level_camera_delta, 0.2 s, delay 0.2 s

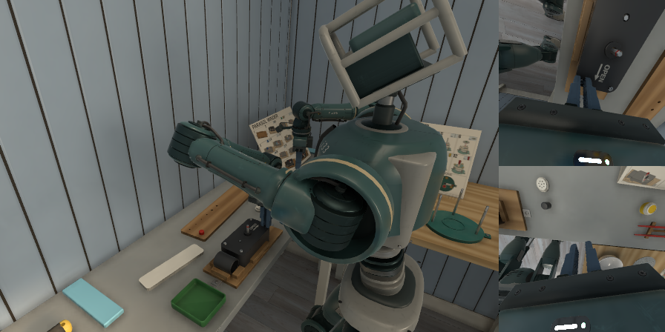R 192 466 1001, 0 100 0, 22 0 98, 15. L 59 564 764, -1 100 0, -87 -1 49, 7. Base. Camera 1494, 0 43 90, 100 -1 0

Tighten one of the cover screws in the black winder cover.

R500500500 L501500500500506499493
